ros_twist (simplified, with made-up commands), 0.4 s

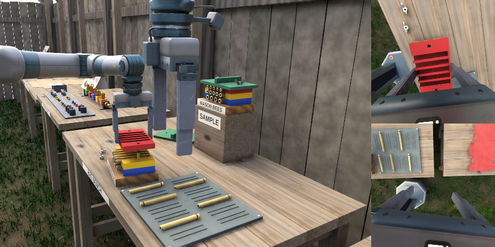R 482 -361 321, 0 0 -100, 0 -100 0, 128. L 529 212 126, 0 0 -100, 100 1 0, 110. Base. Camera 316 -871 495, 34 90 -28, 94 -35 2

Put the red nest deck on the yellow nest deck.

right_twist: {linear: {x: 0.000, y: 0.000, z: 0.000}, angular: {x: 0.00, y: 0.00, z: 0.00}}
right_gripper: {position: 0.128}
left_twist: {linear: {x: -0.001, y: 0.000, z: -0.007}, angular: {x: 0.00, y: 0.00, z: 0.00}}
left_gripper: {position: 0.098}
cmd_vel: {linear: {x: 0.000, y: 0.000}, angular: {z: 0.000}}
